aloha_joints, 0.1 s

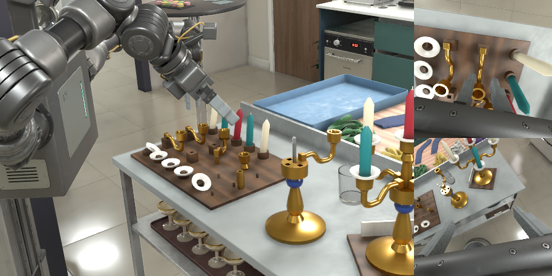R joints 146 55 -105 121 -69 18 144, 497 -277 525, 55 30 -78, 39 -92 -8, 110. L joints 119 81 -133 66 -79 8 16, 354 747 169, -2 4 -100, 86 52 0, 30. Torso joints 921. Camera 541 -1300 889, -6 92 -39, 100 4 -7
[2.074, 1.406, -2.322, 1.156, -1.383, 0.133, 0.277, 0.27, 2.550, 0.952, -1.833, 2.118, -1.201, 0.314, 2.514, 1.00, 0.921]

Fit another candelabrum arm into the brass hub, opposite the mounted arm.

[2.008, 1.432, -2.335, 1.077, -1.321, 0.157, 0.277, 0.27, 2.549, 0.951, -1.834, 2.117, -1.201, 0.313, 2.512, 1.00, 0.921]
